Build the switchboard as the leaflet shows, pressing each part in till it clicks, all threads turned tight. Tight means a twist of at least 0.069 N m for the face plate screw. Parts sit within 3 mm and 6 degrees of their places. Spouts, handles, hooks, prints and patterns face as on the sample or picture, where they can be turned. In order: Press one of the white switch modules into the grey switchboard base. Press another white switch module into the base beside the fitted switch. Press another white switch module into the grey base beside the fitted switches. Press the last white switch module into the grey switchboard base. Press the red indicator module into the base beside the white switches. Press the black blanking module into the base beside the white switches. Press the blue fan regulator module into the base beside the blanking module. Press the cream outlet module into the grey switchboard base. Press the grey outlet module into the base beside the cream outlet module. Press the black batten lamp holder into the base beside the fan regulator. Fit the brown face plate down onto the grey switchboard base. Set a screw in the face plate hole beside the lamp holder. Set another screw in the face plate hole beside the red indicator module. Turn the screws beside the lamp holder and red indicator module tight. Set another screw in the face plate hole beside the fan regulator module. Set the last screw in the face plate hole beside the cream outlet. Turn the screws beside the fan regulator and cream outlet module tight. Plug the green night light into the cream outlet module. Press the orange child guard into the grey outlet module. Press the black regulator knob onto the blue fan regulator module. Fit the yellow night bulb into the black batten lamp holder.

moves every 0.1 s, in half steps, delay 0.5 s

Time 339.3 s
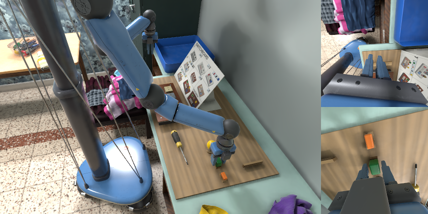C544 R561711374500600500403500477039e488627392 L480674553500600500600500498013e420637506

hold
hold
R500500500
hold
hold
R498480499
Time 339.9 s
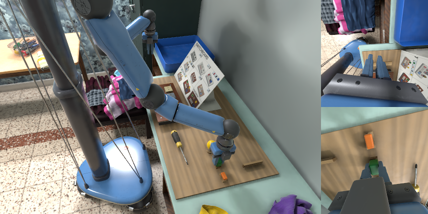C544 R561711374500600500403500477023e488627392 L480674553500600500600500498013e420637506

R498458499
R500434500
R496418505
R486424529
R475446557
R466472582
R459492598
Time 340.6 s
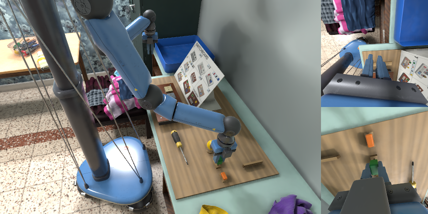C544 R561705374500600500403500477022e486628393 L480674553500600500600500498013e420637506

R455500603
R456500601
R456500599
R456502599
R458502600
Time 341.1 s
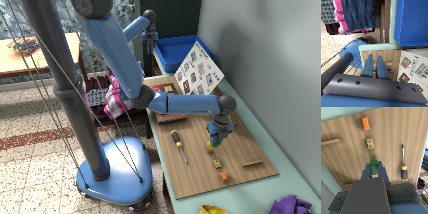C544 R555690388500600500403500477021e478632398 L480674553500600500600500498013e420637506

R457500602
R457500602
R456500601
R456500601
R456500601
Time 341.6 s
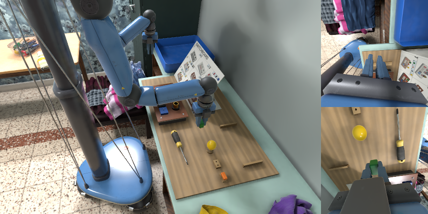C544 R543690416500600500403500477021e465635405 L480674553500600500600500498013e420637506

R458500600
R457500602
R457500602
R457500602
R457500602
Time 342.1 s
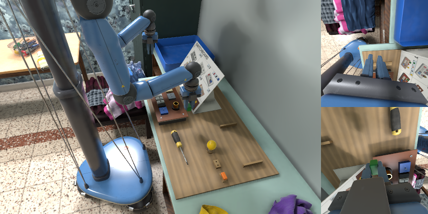C544 R531690444500600500403500477021e460636408 L480674553500600500600500498013e420637506

R457500602
R458504600
R461508592
R470518572
R481526551
